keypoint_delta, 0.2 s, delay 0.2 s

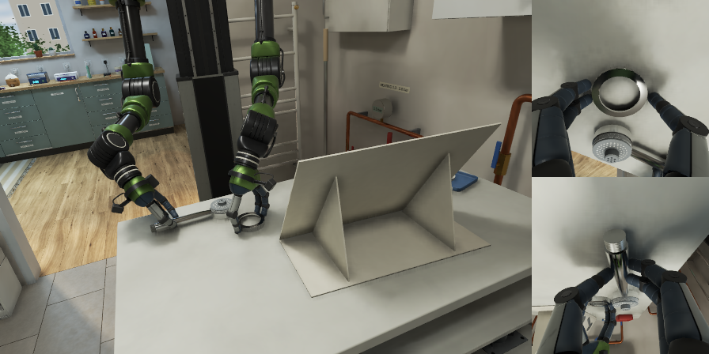R -286 457 740, 44 88 17, -37 1 93, 16, tips 0 -17 145, 12 17 146, -12 14 145. L -79 463 731, 0 100 0, -59 0 -81, 78, tips 0 48 146, 12 -48 147, -12 -47 147. Base. Camera 480, -3 43 90, 100 8 0

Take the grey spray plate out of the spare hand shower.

R500500500494501515505501486t500512496i500487495m500493498 L499492500498500495504500504t500503500i500498500m500498500 B500500500
